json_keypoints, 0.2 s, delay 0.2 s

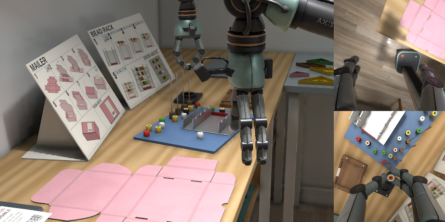R 376 -572 159, -1 11 -99, 99 14 0, 7, tips 0 -12 145, 12 12 147, -12 12 146. L 396 362 262, 0 0 -100, 0 -100 0, 126, tips 0 75 145, 12 -74 147, -12 -74 147. Base. Camera 586 1206 599, -7 -95 -32, -100 8 -2
{"right": {"points": [377.9, -584.5, 278.3, 363.0, -573.6, 159.0, 389.9, -569.9, 159.0], "thumb": [0.0, -12.2, 145.1], "index": [11.5, 12.1, 146.8], "middle": [-11.5, 12.0, 146.2]}, "left": {"points": [396.3, 362.5, 381.7, 396.1, 289.4, 261.8, 396.1, 435.5, 261.7], "thumb": [0.0, 75.1, 145.4], "index": [11.5, -74.1, 146.5], "middle": [-11.5, -74.1, 146.5]}, "base": [0.0, 0.0, 0.000]}

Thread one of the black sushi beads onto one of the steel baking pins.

{"right": {"points": [376.0, -585.8, 216.0, 364.6, -574.6, 96.6, 384.4, -571.9, 96.7], "thumb": [0.0, -6.2, 143.1], "index": [11.5, 5.7, 144.5], "middle": [-11.5, 8.0, 145.2]}, "left": {"points": [396.1, 362.6, 381.8, 395.9, 289.4, 261.8, 395.9, 435.5, 261.7]}}
